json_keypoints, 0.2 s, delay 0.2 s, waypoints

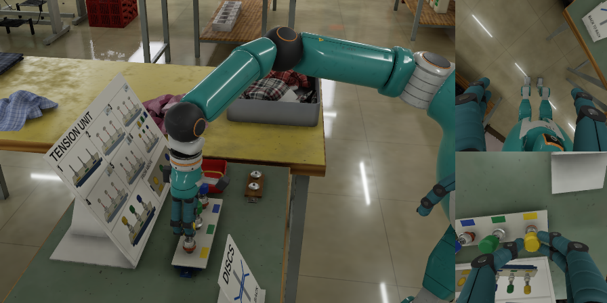R 619 -386 103, 1 -1 -100, 77 63 0, 19, tips 0 -18 145, 12 17 146, -12 18 146. L 435 63 283, 0 0 -100, 0 -100 0, 126, tips 0 75 145, 12 -74 147, -12 -74 147. Camera 1033 243 734, -54 -66 -52, -77 63 0
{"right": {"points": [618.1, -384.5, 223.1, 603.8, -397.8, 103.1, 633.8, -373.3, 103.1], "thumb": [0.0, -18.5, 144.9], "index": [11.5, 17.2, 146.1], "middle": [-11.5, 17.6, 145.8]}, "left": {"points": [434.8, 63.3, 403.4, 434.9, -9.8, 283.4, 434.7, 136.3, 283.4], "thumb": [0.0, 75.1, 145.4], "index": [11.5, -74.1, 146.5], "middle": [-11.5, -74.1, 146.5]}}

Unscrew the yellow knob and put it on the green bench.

{"right": {"points": [619.7, -386.5, 223.0, 620.3, -399.3, 103.1, 620.1, -374.5, 103.0], "thumb": [0.0, -4.3, 139.6], "index": [11.5, 6.4, 142.0], "middle": [-11.5, 6.8, 142.0]}, "left": {"points": [434.9, 63.0, 403.8, 435.2, -10.1, 283.8, 434.7, 136.0, 283.8]}}
